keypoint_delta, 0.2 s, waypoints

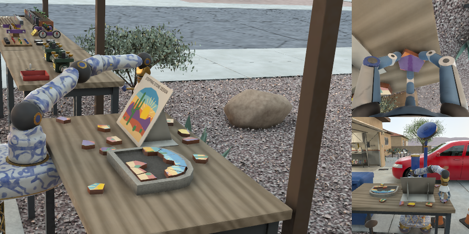R -115 691 2251, 3 100 1, 50 -3 86, 45, tips 0 -30 146, 26 14 145, -28 16 146. Base. Camera 709, 2 30 95, 100 -6 0

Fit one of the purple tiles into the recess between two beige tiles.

R500497500507499512492500487t500516494i480490491m522487490 B500500500
